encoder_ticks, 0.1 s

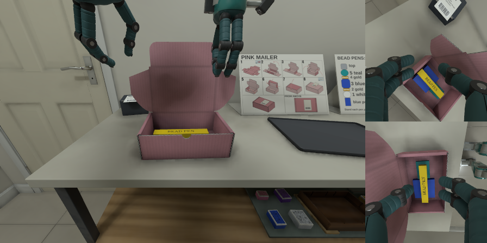R joints 112 47 -84 82 -74 85 56, 529 -87 1039, 4 3 -100, -100 -3 -4, 37, tips 0 -28 146, 12 27 147, -12 27 146. L joints 118 61 -91 112 -100 78 40, 527 145 1070, 49 10 -87, 71 -63 33, 36, tips 0 27 146, 12 -26 147, -12 -26 147. Torso joints 470. Base. Head 0 25. Camera 200 0 1054, 91 0 -42, 0 -100 0
3317,2579,1088,2977,1204,3019,2681,37,0,-28,146,12,27,147,-12,27,146,3393,2743,1014,3319,914,2932,2505,36,0,27,146,12,-26,147,-12,-26,147,470,0,0,2048,2047,2331

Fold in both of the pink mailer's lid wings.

3329,2628,1104,2936,1216,3051,2604,38,0,-27,145,12,27,146,-12,27,146,3379,2697,1022,3147,1016,2925,2556,37,0,28,146,12,-26,147,-12,-26,147,469,0,0,2048,2047,2331
